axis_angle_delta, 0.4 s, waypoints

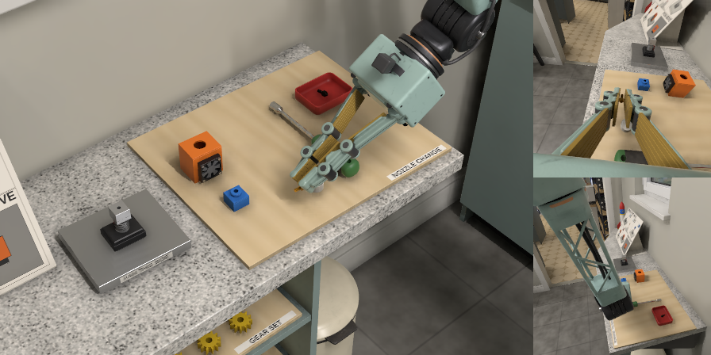R 447 -677 71, 82 -7 -57, -8 -100 1, 10. Base. Camera 1123 78 1053, -44 -56 -70, -78 62 -1

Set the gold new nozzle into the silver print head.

position: 3.5 -1.5 1.0; rotation: -0.70 0.12 0.70 23.8; gripper: 0.0
base: 0.0 -0.1 0.0
